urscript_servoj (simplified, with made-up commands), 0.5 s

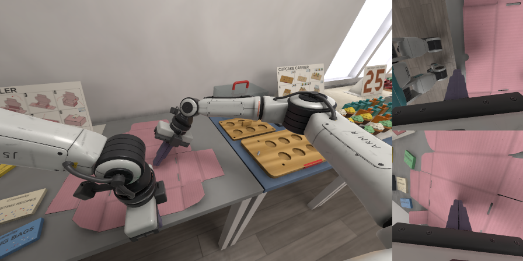R joints 92 25 -99 80 117 -56 45, 524 21 33, -1 57 -82, 0 -82 -57, 0. L joints 124 13 -121 122 -68 55 3, 313 35 26, -1 -2 -100, 100 1 -1, 0. Torso joints 295. Base. Camera 154 -27 439, 77 -24 -60, -29 -96 0
right: servoj([1.6046, 0.4412, -1.7300, 1.4014, 2.0505, -0.9714, 0.7862])
right: rq_move(255)
left: servoj([2.1716, 0.2338, -2.1057, 2.1247, -1.1882, 0.9662, 0.0503])
left: rq_move(255)
set_torso([0.295])
set_base([0.000, 0.000, 0.0000])

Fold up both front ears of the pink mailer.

right: servoj([1.7350, 0.6248, -1.7616, 1.6272, 2.0420, -1.0531, 0.8668])
right: rq_move(245)
left: servoj([2.0770, 0.7626, -2.1652, 2.1120, -1.1853, 0.8932, -0.5064])
set_base([0.000, 0.000, -0.0001])
